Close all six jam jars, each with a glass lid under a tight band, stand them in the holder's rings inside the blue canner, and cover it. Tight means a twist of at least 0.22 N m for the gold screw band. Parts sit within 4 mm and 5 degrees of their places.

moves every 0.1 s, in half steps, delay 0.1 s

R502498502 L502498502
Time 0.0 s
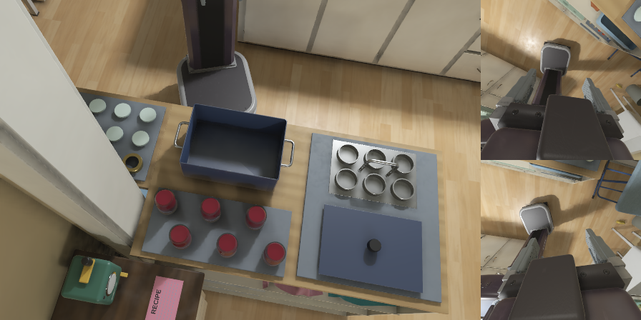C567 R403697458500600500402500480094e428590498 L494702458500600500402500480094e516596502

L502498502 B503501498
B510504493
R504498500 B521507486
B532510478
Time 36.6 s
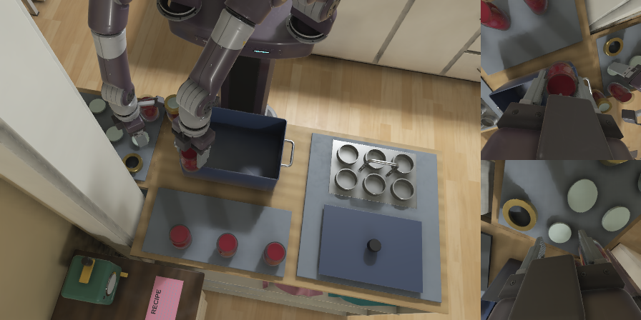C567 R433758378500600500451500587068e443637404 L477726348489599487423500563057e520630399

hold
hold
R504498502
R504498500
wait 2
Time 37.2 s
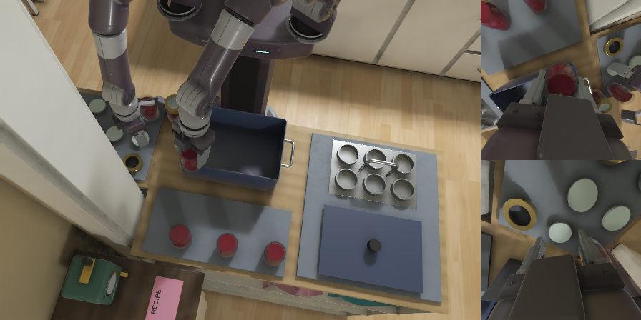C567 R434758378500600500451500587068e443637403 L477726348489599487423500563057e520630399

hold
R504508504
R504520504
R504530502
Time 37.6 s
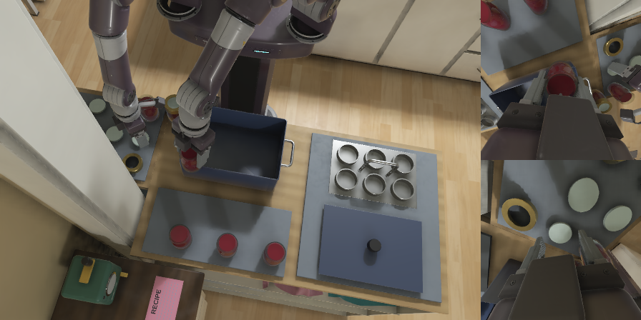C567 R434760378500600500451500587068e443638403 L477726348489599487423500563057e520630399

R504532502
R502522502
R502510502500500500477
hold
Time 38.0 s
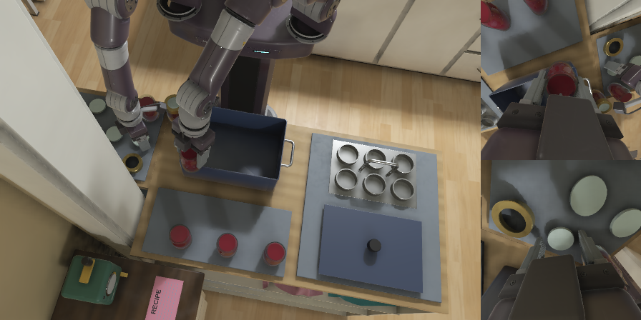C567 R434766378500600500451500587068e442643400 L477726348489599487423500563057e520630399

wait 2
R502498502
R502498502500500500494
R502496502
R502484502
R502466502500496502500
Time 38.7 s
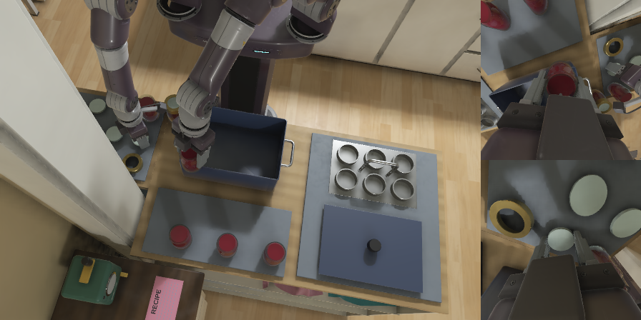C567 R434766378501600500451500587050e442644400 L477726348489599487423500563057e520630399

R505444506500482502500
R509428513500462500500
R512430521500436498500
R516438525500416500500
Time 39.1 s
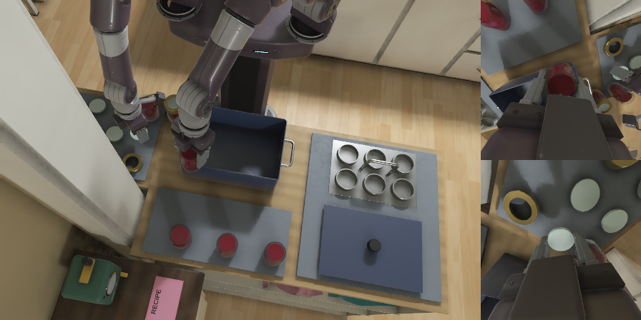C567 R435755380500600500439500579050e445635406 L477726348489599487423500563057e520630399

R518450528502410500500
R518456528502410500500
R514466523502430500500
R509478515500452500500
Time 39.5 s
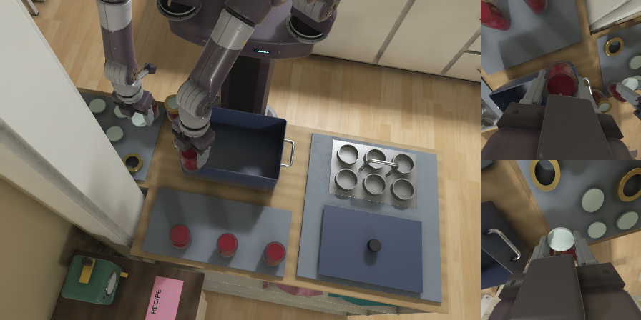C567 R438744385500600500404500526050e448625414 L477726348489599487423500563057e520630399

R505488508500476500500
hold
hold
hold
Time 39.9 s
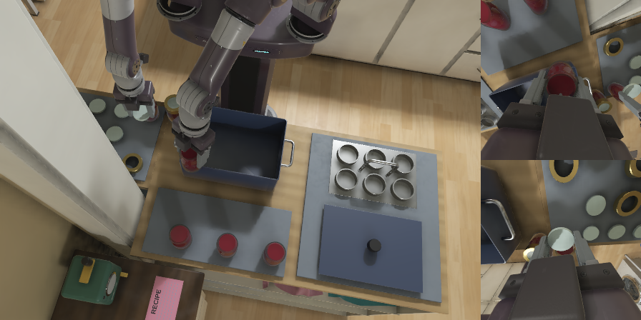C567 R439741387500600500400500504050e450622417 L477726348489599487423500563057e520630399

R503498516
R503500534
R502500548
R501500554
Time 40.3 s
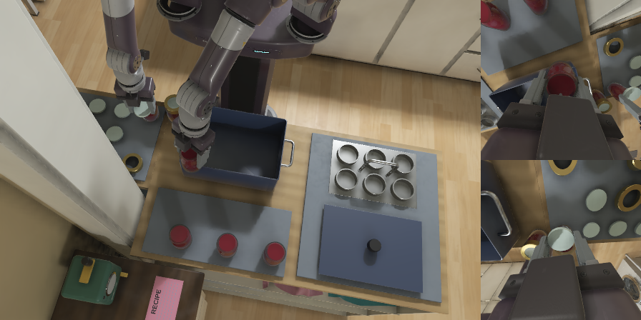C567 R439742392500600500400500504050e449622418 L477726348489599487423500563057e520630399

R502504548502500500500
R503508536
R502512520
R503514506
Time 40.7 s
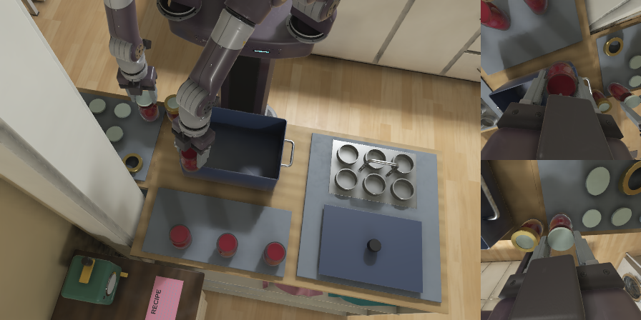C567 R439743400500600500400500505050e448621421 L477726348489599487423500563057e520630399

R502512502
R502510502
R502508502
R502506502
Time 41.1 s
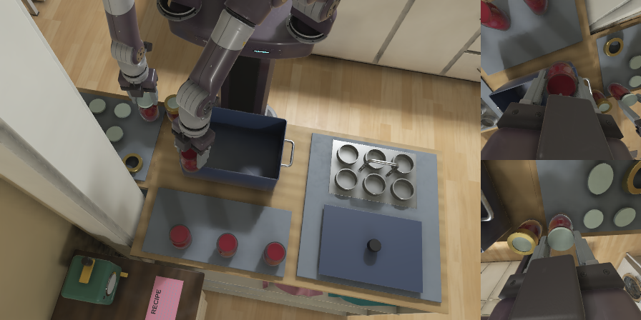C567 R439746401500600501400500504050e447623419 L477726348489599487423500563057e520630399

hold
R502500502500500500516
hold
hold
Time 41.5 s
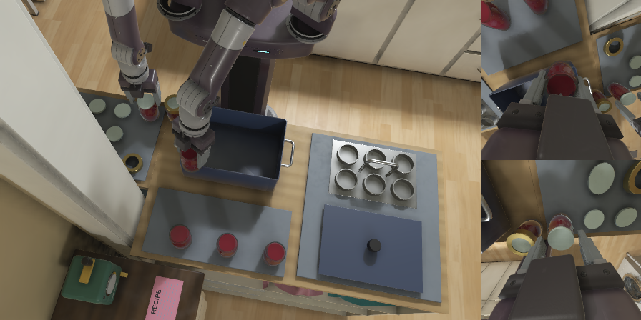C567 R439747401500600501400500505066e447623419 L477726348489599487423500563057e520630399

hold
R504494502
R502478500
R497464492 L502496504
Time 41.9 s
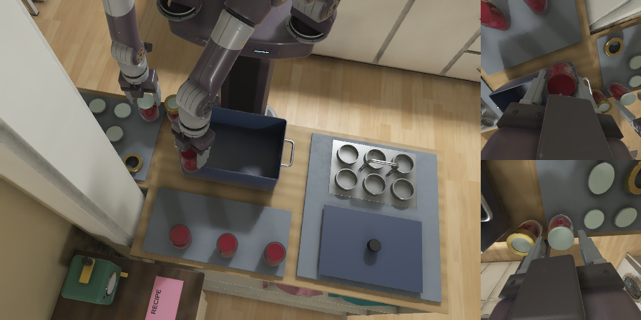C567 R439746401500600501400500504066e447623419 L477726348489599487423500563057e520630399

R479470458500502500500 L489496513500502502500
R460484422500504500503 L472496524500506502500
R444510403500504500500 L447498540500508500500
R432530400500504500500 L425498556500510500500
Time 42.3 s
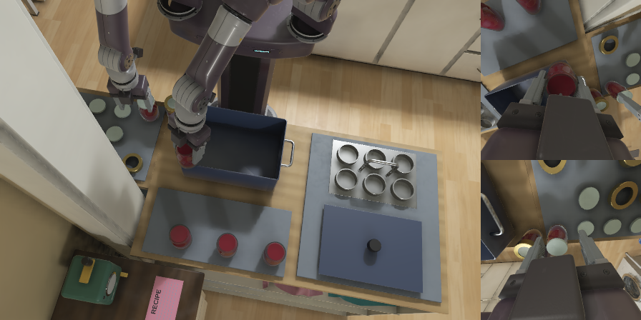C567 R433741389500600501400500506069e447622419 L473726351488598487424500565057e519630400

R415540413498506500500 L408498569500514500500
R403542432498506502503 L403500576500516500500
R394540449498504502500 L403510578500516500500
R391540459498504502500 L407526575500514502500
